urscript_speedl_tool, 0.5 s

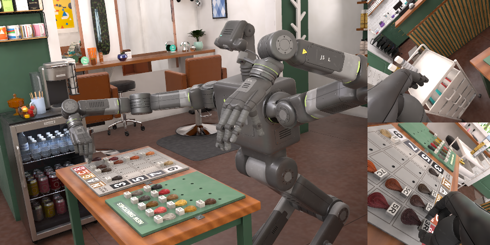R -440 536 1567, 0 100 0, 53 0 -85, 9, tips 17 30 124, 16 63 125, 7 45 63, -10 43 56, -22 42 51. L 110 282 889, 0 100 0, 85 0 53, 96, tips 15 12 123, 21 -106 124, 4 -106 125, -13 -107 122, -28 -104 102. Base. Camera 1430, -2 26 97, 100 8 0

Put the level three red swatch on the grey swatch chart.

speedl(in_tool([0.001, -0.001, 0.026, 0.00, 0.00, 0.00]), a=5) # right
rq_move(255) # right
set_thumb([0.000, 0.000, 0.000]) # right
set_index([0.000, 0.000, 0.000]) # right
set_middle([0.000, 0.000, 0.000]) # right
set_ring([0.000, 0.000, 0.000]) # right
set_little([0.000, 0.000, 0.000]) # right
speedl(in_tool([0.001, 0.000, 0.000, 0.00, 0.00, 0.00]), a=5) # left
rq_move(0) # left
set_thumb([0.000, 0.000, 0.000]) # left
set_index([0.000, 0.000, 0.000]) # left
set_middle([0.000, 0.000, 0.000]) # left
set_ring([0.000, 0.000, 0.000]) # left
set_little([0.000, 0.000, 0.000]) # left
set_base([0.000, 0.000, 0.000])
